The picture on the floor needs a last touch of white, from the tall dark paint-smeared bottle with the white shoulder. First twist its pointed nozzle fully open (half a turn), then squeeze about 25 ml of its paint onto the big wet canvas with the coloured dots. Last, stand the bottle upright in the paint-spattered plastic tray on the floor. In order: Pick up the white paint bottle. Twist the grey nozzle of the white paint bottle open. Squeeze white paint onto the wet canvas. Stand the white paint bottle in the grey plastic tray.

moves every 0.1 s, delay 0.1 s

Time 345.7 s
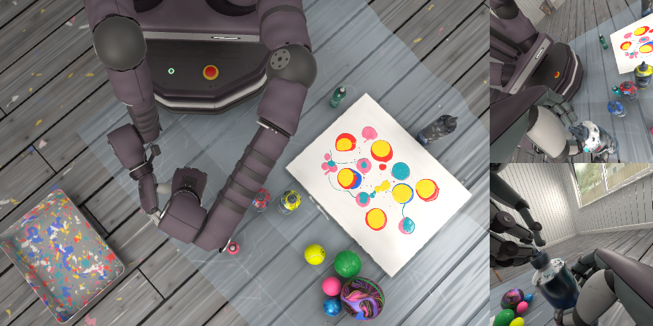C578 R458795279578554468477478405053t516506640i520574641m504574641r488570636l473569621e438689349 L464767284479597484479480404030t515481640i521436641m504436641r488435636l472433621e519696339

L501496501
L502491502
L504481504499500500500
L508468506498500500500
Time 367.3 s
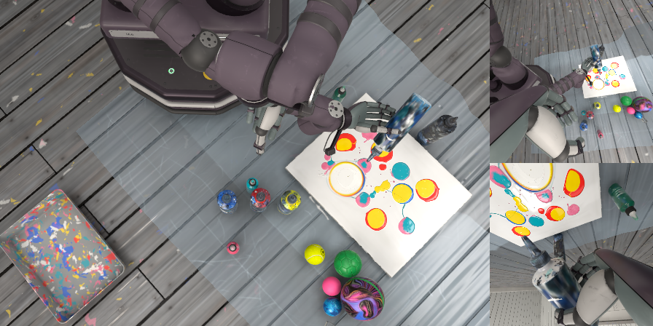C578 R604798339596486478524581554052t515508640i521574641m505575641r488571636l473569621e471735368 L506696303492583445463446424030t515481640i521436641m504436641r488435636l472433621e545646389

hold
hold
hold
hold
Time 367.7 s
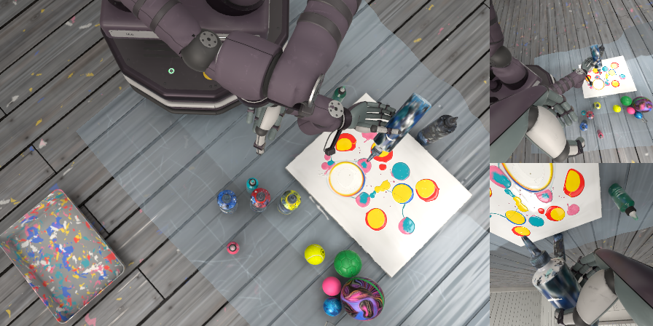C578 R604798339596486478524581554052t515508640i521574641m505575641r488571636l473569621e471735368 L506696303492583445463446424030t515481640i521436641m504436641r488435636l472433621e545646389

hold
hold
hold
hold
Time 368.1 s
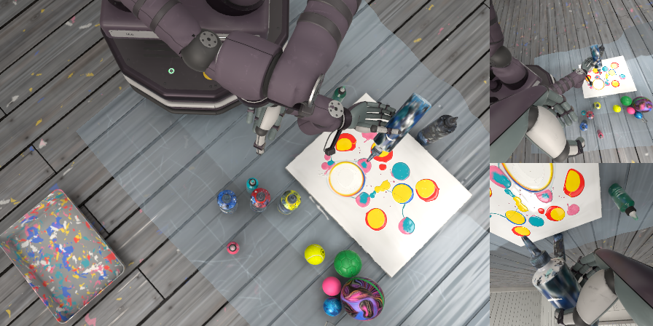C578 R604798339596486478524581554052t515508640i521574641m505575641r488571636l473569621e471735368 L506696303492583445463446424030t515481640i521436641m504436641r488435636l472433621e545646389

hold
hold
hold
hold
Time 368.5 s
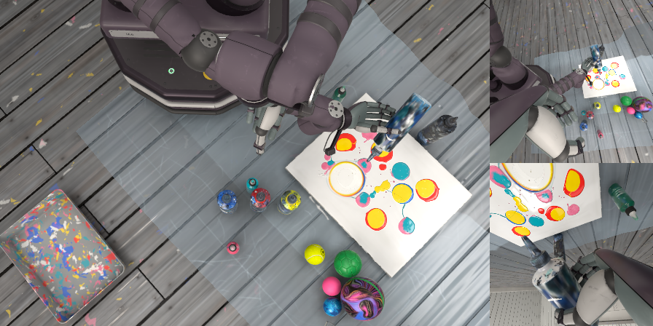C578 R604798339596486478524581554052t515508640i521574641m505575641r488571636l473569621e471735368 L506696303492583445463446424030t515481640i521436641m504436641r488435636l472433621e545646389

hold
hold
hold
hold
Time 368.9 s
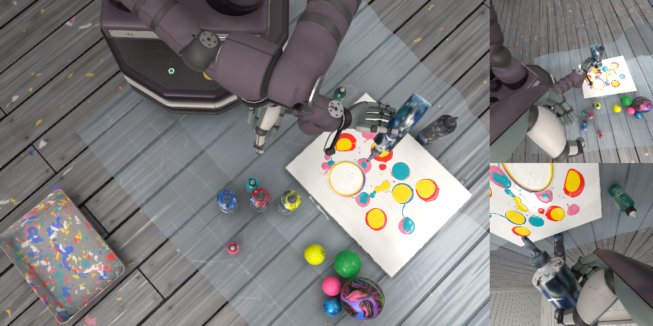C578 R604798339596486478524581554052t515508640i521574641m505575641r488571636l473569621e471735368 L506696303492583445463446424030t515481640i521436641m504436641r488435636l472433621e545646389

hold
Rt498530494i500480494m500487495
hold
hold
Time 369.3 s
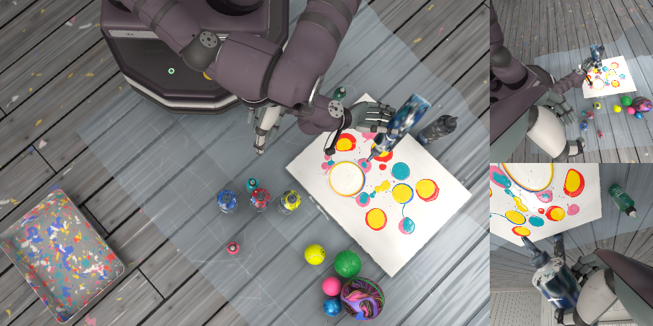C578 R604798339596486478524581554052t515508640i521574641m504575641r488571636l473569621e471735368 L506696303492583445463446424030t515481640i521436641m504436641r488435636l472433621e545646389

hold
hold
hold
hold
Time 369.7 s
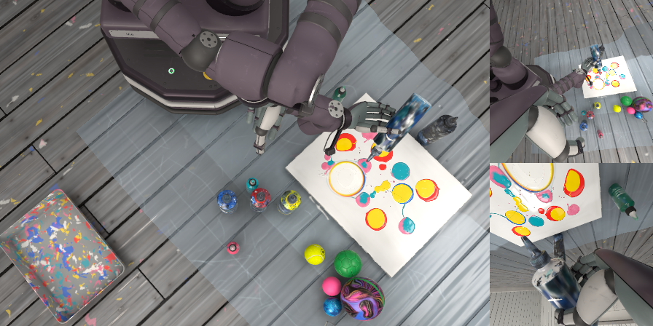C578 R604798339596486478524581554052t515508640i522574641m504575641r488571636l473569621e471735368 L506696303492583445463446424030t515481640i521436641m504436641r488435636l472433621e545646389

hold
hold
hold
hold
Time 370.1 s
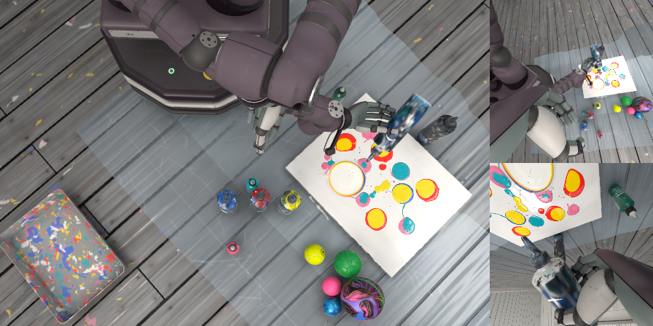C578 R604798339596486478524581554052t515508640i522574641m504575641r488571636l473569621e471735368 L506696303492583445463446424030t515481640i521436641m504436641r488435636l472433621e545646389

hold
hold
hold
hold
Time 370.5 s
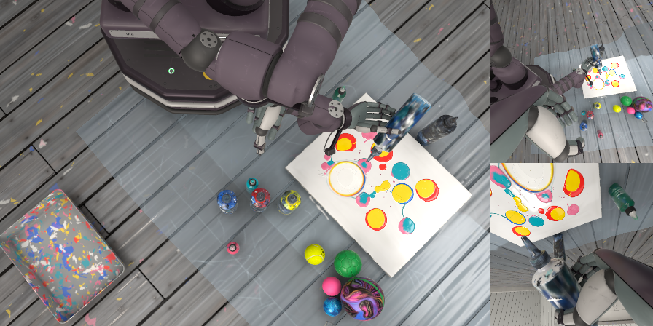C578 R604798339596486478524581554052t515508640i522574641m504575641r488571636l473569621e471735368 L506696303492583445463446424030t515481640i521436641m504436641r488435636l472433621e545646389

hold
hold
hold
hold
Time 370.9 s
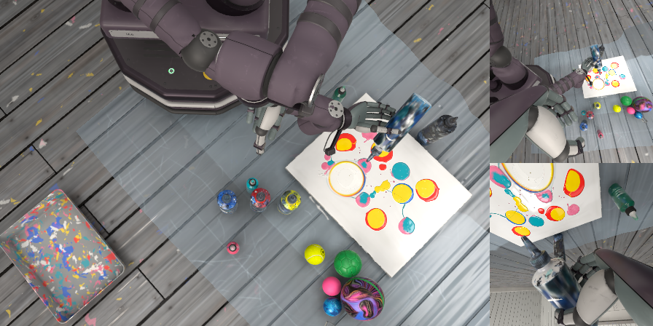C578 R604798339596486478524581554052t515508640i522574641m504575641r488571636l473569621e471735368 L506696303492583445463446424030t515481640i521436641m504436641r488435636l472433621e545646389

hold
hold
hold
hold
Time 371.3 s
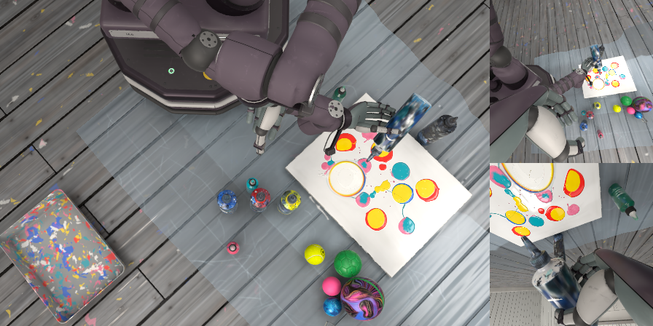C578 R604798339596486478524581554052t515508640i522574641m504575641r488571636l473569621e471735368 L506696303492583445463446424030t515481640i521436641m504436641r488435636l472433621e545646389

hold
hold
hold
hold
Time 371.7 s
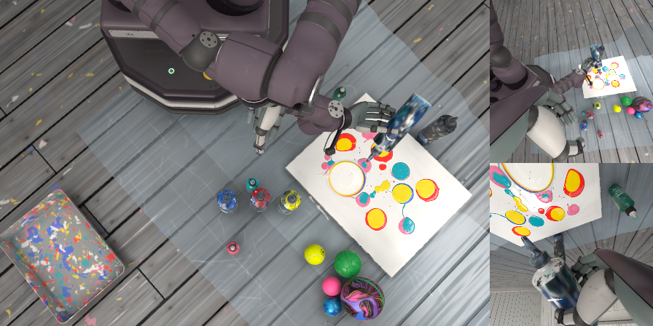C578 R604798339596486478524581554052t515508640i522574641m504575641r488571636l473569621e471735368 L506696303492583445463446424030t515481640i521436641m504436641r488435636l472433621e545646389

hold
hold
hold
hold
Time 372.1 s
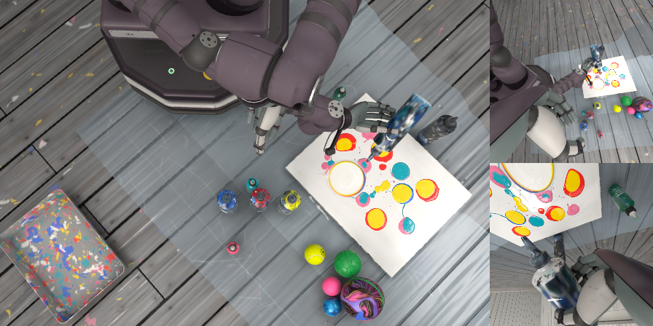C578 R604798339596486478524581554052t515508640i522574641m504575641r488571636l473569621e471735368 L506696303492583445463446424030t515481640i521436641m504436641r488435636l472433621e545646389

hold
hold
hold
hold
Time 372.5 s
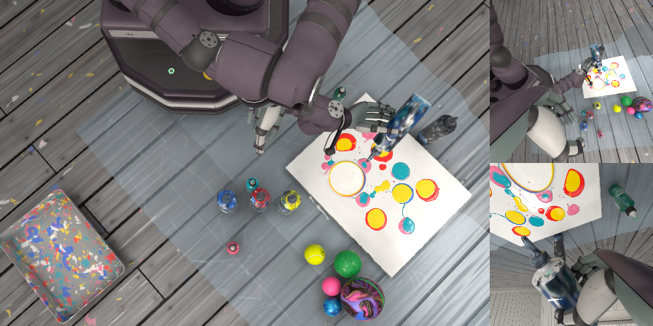C578 R604798339596486478524581554052t515508640i522574641m504575641r488571636l473569621e471735368 L506696303492583445463446424030t515481640i521436641m504436641r488435636l472433621e545646389

hold
hold
hold
hold
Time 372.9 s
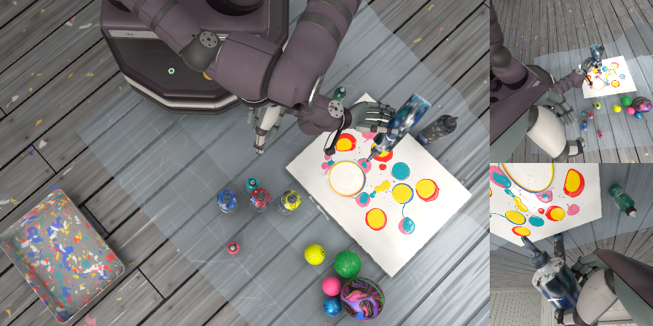C578 R604798339596486478524581554052t515508640i522574641m504575641r488571636l473569621e471735368 L506696303492583445463446424030t515481640i521436641m504436641r488435636l472433621e545646389

hold
hold
hold
Rt499530495i498480495m500487496r501495498
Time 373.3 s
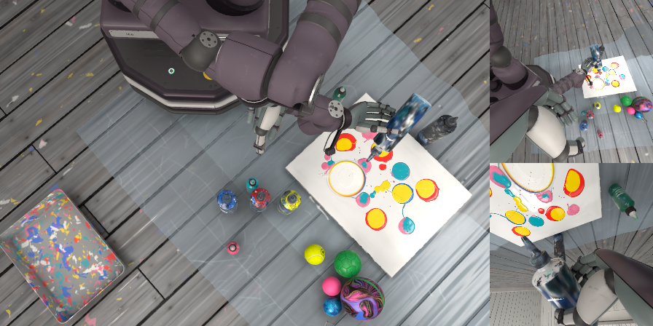C578 R604798339596486478524581554052t515508640i522574641m504575641r488571636l473569621e471735368 L506696303492583445463446424030t515481640i521436641m504436641r488435636l472433621e545646389

hold
hold
R497496499498499501500
R494494498495499502500t499526496i500483496m500488497r500497500
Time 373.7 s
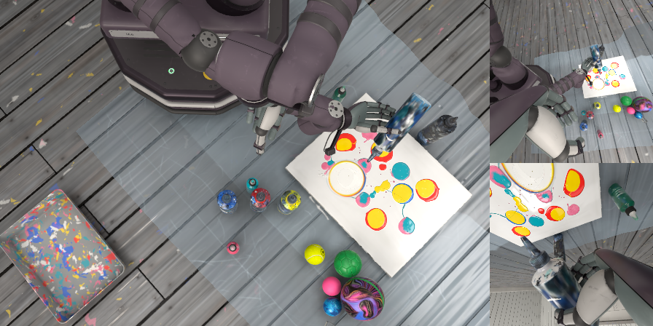C578 R604798339596486478524581554052t515507640i521574641m504574641r488571635l473569621e471735368 L506696303492583445463446424030t515481640i521436641m504436641r488435636l472433621e545646389

R488489496491498504500t498523497i500485497m500489497
R483486494487497505500t498521497i500486497m500490497
R477481492483495508500t498519498i499486497
R472479489480494509500t498517498m500490497
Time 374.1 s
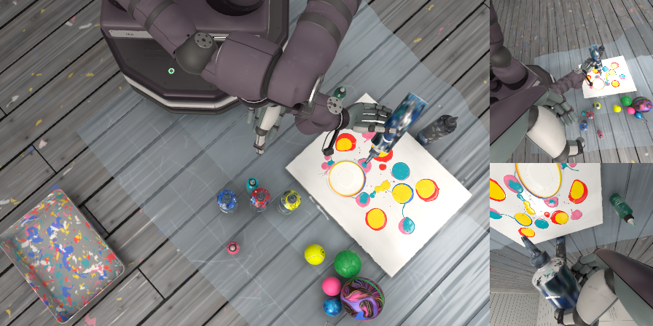C578 R599794338598488483518588544052t515507640i521575641m504575641r488571636l473569621e468727362 L506696303492583445463446424030t515481640i521436641m504436641r488435636l472433621e545646389

R470477488477494510500m500491497
R469476488477494511500t498516498i500487497
R469476488476494511500
R469475488476494511500
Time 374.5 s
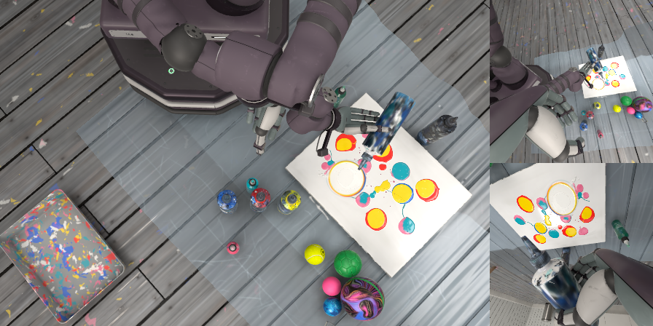C578 R590788334600496491505597522052t515507640i521574641m504575641r488571636l473569621e464709359 L506696303491583445463446424030t515481640i521436641m504436641r488435636l472433621e545646389

R469475488476494511500
R469474488477494510500t498515498i499488497
R469474488477494510500
R469474488477494510500
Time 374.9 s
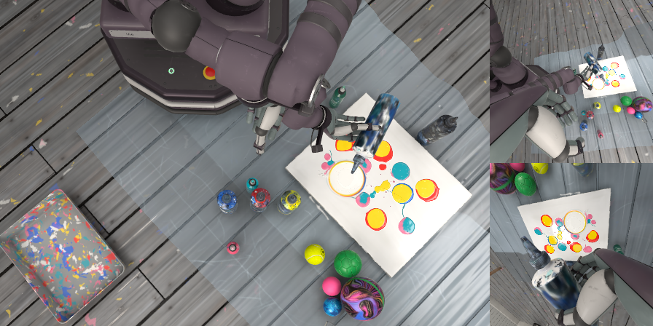C578 R580781331600507498493600496053t514507640i521574641m504575641r488571636l473569621e463691362 L506696303491583445463446424030t515481640i521436641m504436641r488435636l472433621e545646389

R470474490476494511500
R471474490476495510500
R470475490477495510500
R467477489478496510500
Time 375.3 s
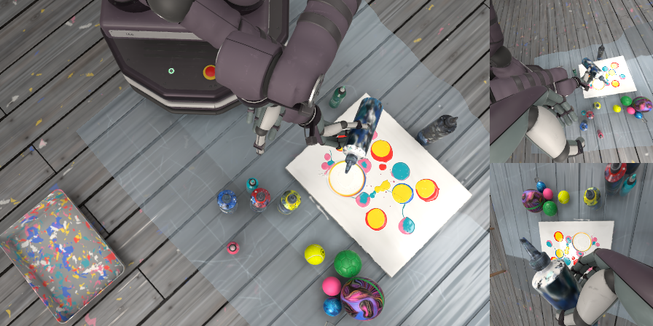C578 R570775327598518501483594470053t513507640i520574641m504575641r488572636l473569621e464677371 L506696303492583445463446424030t515481640i521436641m504436641r488435636l472433621e545646389

R462481487481497510500
R455486486483499509500t502515499i500489498r500497499
R447493483487502508500
R440500482489504507500
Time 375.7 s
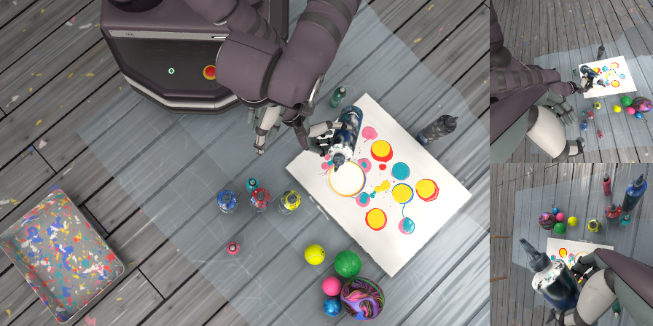C578 R558771323596528499475585453053t513506640i521574641m504574641r488572636l473569621e464669378 L506696303491583445463446424030t515481640i521436641m504436641r488435636l472433621e545646389

R435504480492506507500
R433506480493506506500t503516498m501492498e487486502
R432507479493507506500e487489500
R431508479493507506500e488491498
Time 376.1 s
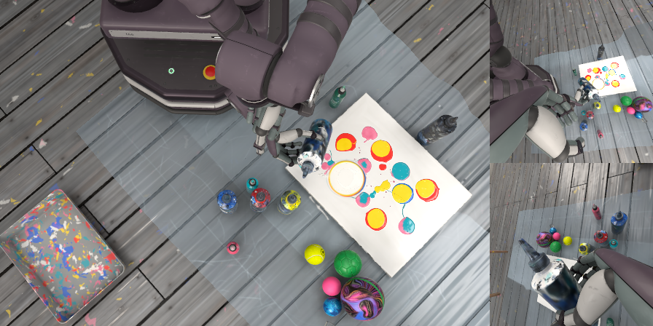C578 R538773316593535491466577446053t513506640i521574641m504574641r488571636l473569621e460662380 L506696303491583445463446424030t515481640i521436641m504436641r488435636l472433621e545646389

R431508479493507506500e488493496
R431508479494507506500
R431509479494507506500
R430508479494508506500t503516499
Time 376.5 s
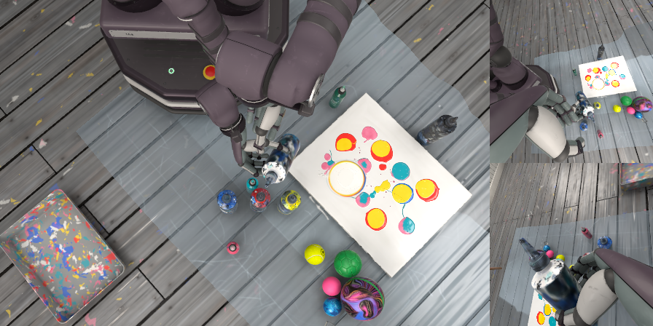C578 R513776308589540480456570444053t514506640i521574641m505574641r488572636l473569621e455659379 L506696303491583445463446424030t515481640i521436641m504436641r488435636l472433621e545646389

R430508479493508506500
R431508480493508506500e490502489
R431509479493507507500e490504487
R431509479494507507500e490506486
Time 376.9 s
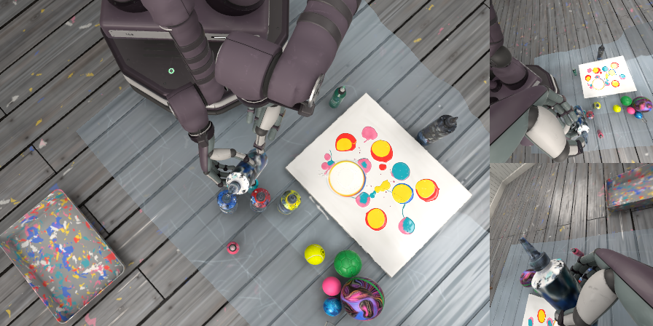C578 R490780301584545469446562442053t514506640i521574641m505574641r488571636l473569621e451659375 L506696303491583445463446424030t515481640i521436641m504436641r488435636l472433621e545646389

R431509479494507506500e488507483
R431509479493507506500e487509482
R431509479493507506500t504516498r500498500e486511480
R431508479493508506500
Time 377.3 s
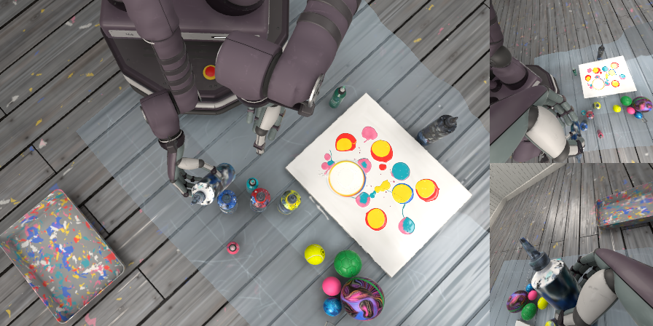C578 R471783294579548461439554443053t514506640i521574641m505574641r488571636l473569621e448661371 L506696303492583445463446424030t515481640i521436641m504436641r488435636l472433621e545645389

R431508479493508506500
R431509479493508506500e484515478
R431509479493507507500e484518477
R431509479494507506500e483520477
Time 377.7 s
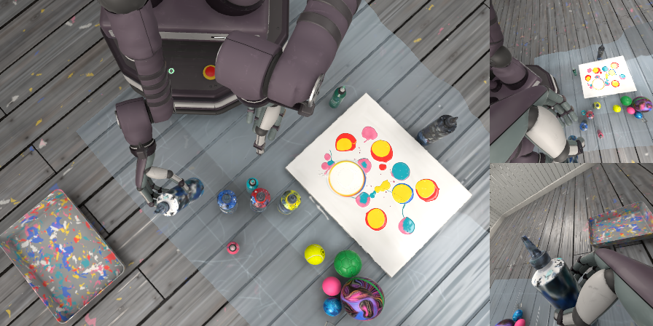C578 R446787286571550450430544444053t516506640i521574641m505574641r487571636l473569621e442667363 L506696303492583445463446424030t515481640i521436641m504436641r488435636l472433621e545646389

R431509479493507506500
R432509480494508506500t501516498
R437508481494507506500
R445506483495506505500e484520482
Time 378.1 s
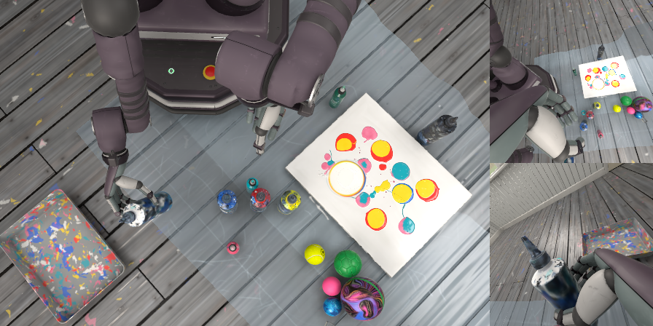C578 R424790278563551441423535447053t516506640i521574641m505574641r487571636l473569621e436673356 L506696303492583445463446424030t515481640i521436641m504436641r488435636l472433621e545646389

R457505487495505504500
R469503491
R481502495498502502500
hold
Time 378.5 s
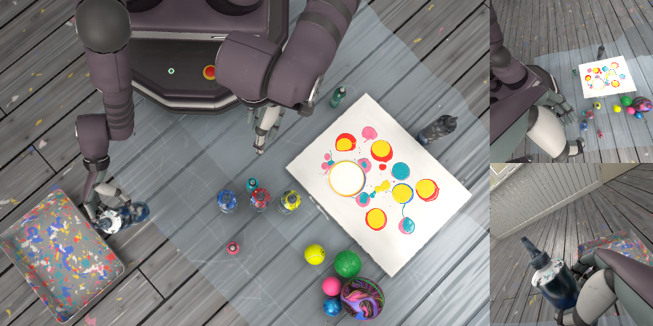C578 R412792274559550437419530449053t516506640i521574641m505574641r487571636l473569621e432678352 L506696303492583445463446424030t515481640i521436641m504436641r488435636l472433621e545645389

hold
R499499501500501500500
hold
hold
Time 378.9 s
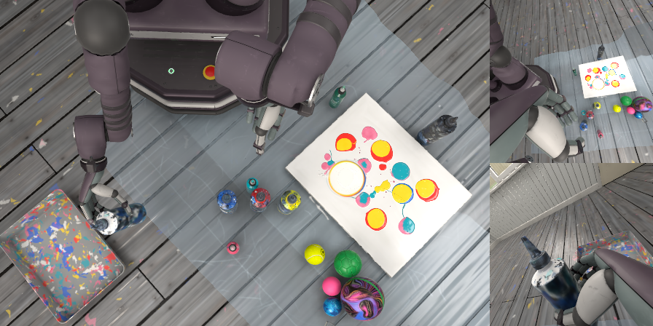C578 R411792274558551436419529450053t516506640i521574641m505574641r487571636l473569621e433678352 L506696303492583445463446424030t515481640i521436641m504436641r488435636l472433621e545645389

hold
R494502499
R487506496499501501500
R473514492497503502500t500516498
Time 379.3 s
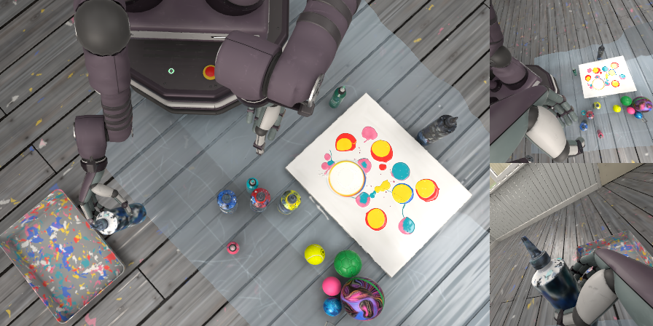C578 R411792274558551436419529450053t516506640i521574641m505574641r487571636l473569621e433678351 L506696303492583445463446424030t515481640i521436641m504436641r488435636l472433621e545645389

R463521488496504503500e488533483
R452527485495505504500e483542480
R447531484495505504500e481546480
R444532483494506505500
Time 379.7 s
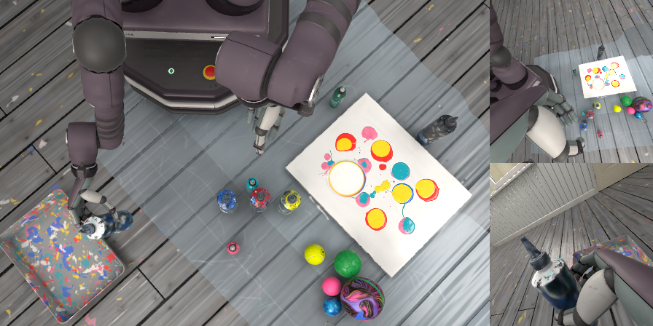C578 R397801269553550431415524452053t515506640i521574641m505574641r487571636l473569621e427690345 L506696303492583445463446424030t515481640i521436641m504436641r488435636l472433621e545646389

R443533483494506505500
R443533483494506505500
R442534483495507505500e472554489
R443534482495507505500
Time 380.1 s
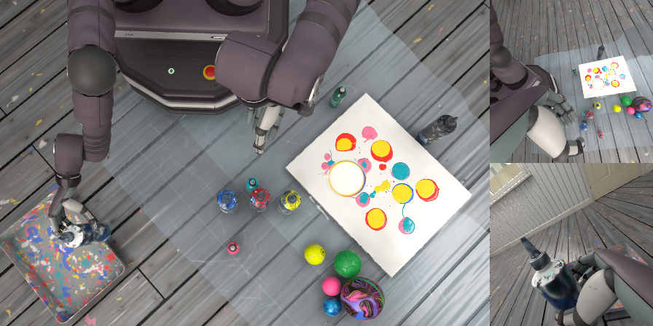C578 R378812263546548425411516457053t515506640i521574641m505574641r487571636l473569621e418707340 L506696303492583445463446424030t515481640i521436641m504436641r488435636l472433621e545646389

R443534482494507505500
R446535483494506506500
R450537485494506506500
R460543488495506505500e476564508
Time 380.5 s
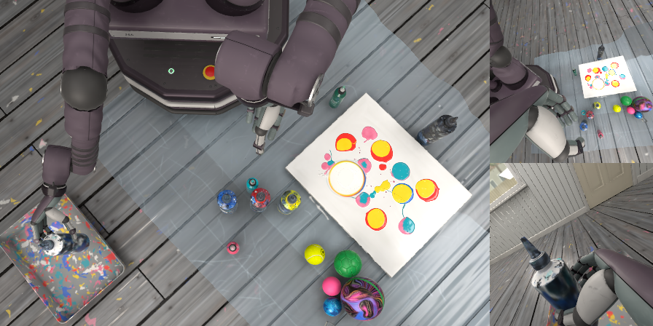C578 R360823257538545419408508462053t515506640i521574641m504574641r487571636l473569621e408724339 L506696303492583445463446424030t515481640i521436641m504436641r488435636l472433621e545646389

R472549492495507505500e480567512
R485551496495506504500e486565516
R494548499496505504500
R499537500
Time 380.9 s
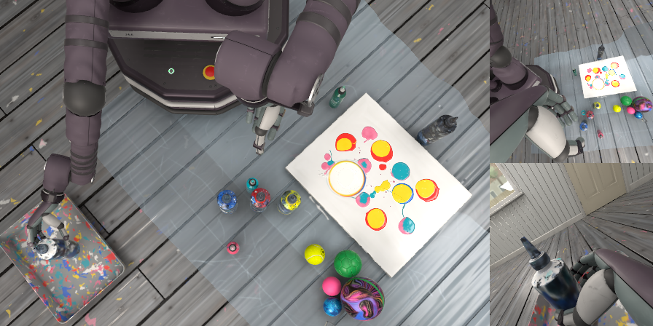C578 R353837254531543415406502466053t515506640i521574641m504574641r487571636l473569621e403740342 L506696303492583445463446424030t515481640i521436641m504436641r488435636l472433621e545646389

R501526501
R500515500
R500508500499501500500
R500503500
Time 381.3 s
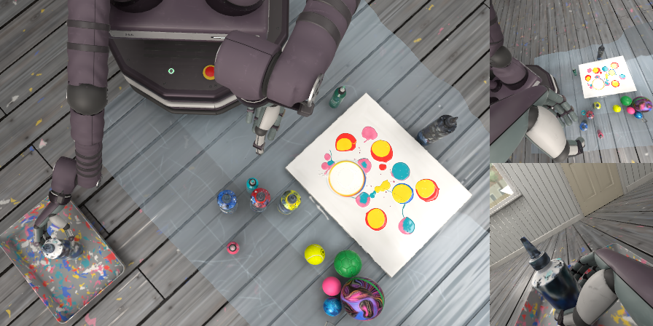C578 R352846254529542414405500468053t515506640i521574641m504574641r487571636l473569621e400753347 L506695303492583445463446424030t515481640i521436641m504436641r488435636l472433621e545646389

hold
hold
hold
R500499500
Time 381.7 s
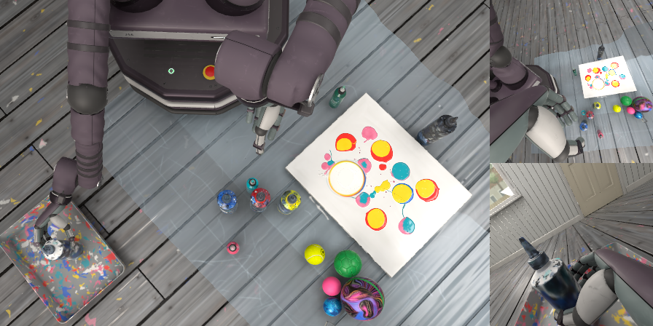C578 R352846254529541414405500468053t516506640i521574641m505574641r488571636l473569621e400753347 L506696303492583445463446424030t515481640i521436641m504436641r488435636l472433621e545646389

hold
hold
hold
Rt501514499i499490498m499493498r501498500
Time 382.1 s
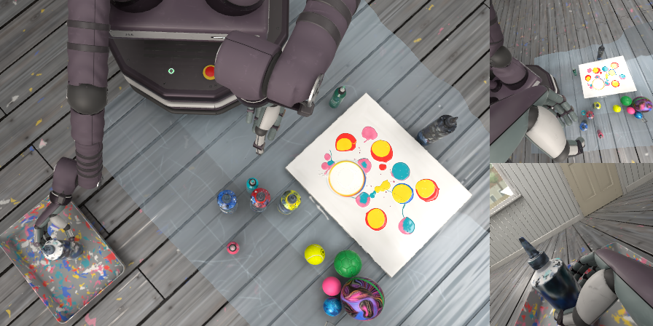C578 R352846254528542414405500469053t516506640i521574641m505574641r488571636l473569621e400753347 L506696303492583445463446424030t515481640i521436641m504436641r488435636l472433621e545646389

Rt500506499i500496499m500497499r500499500
Rt500499500i500501500m500501500r500501500l500501500
Rt500497500i500503500m501503500r500503500l500503500
Rt500495500i500504500m500504500r500505500l500505500
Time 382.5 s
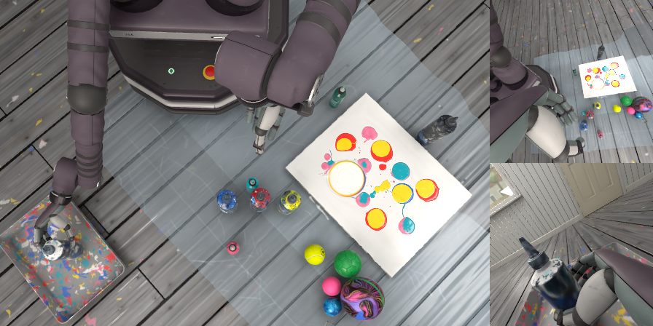C578 R352846254529542414405500469057t516504640i521576641m505576641r488572636l473570621e400753347 L506696303492583445463446424030t515481640i521436641m504436641r488435636l472433621e545646389

Rt500492499i500510500m500509500r500513500l500517500
Rt500495500i500508500l500514500
Rt499499500i500504500l500510500
Rt499498500i500504500m499505500r500505500l500507500
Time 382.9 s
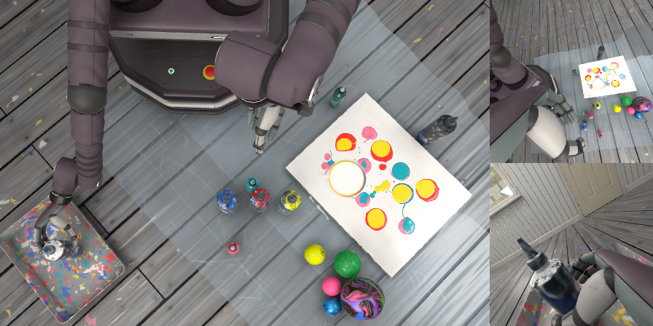C578 R352846254529542414405500469072t516497640i521585641m505584641r488584636l473586621e400753347 L506696303492583445463446424030t515481640i521436641m504436641r488435636l472433621e545646389

R499498503t500491500i500510500m499510500r500510500l500512500
R498497508
R496491515
R493483522
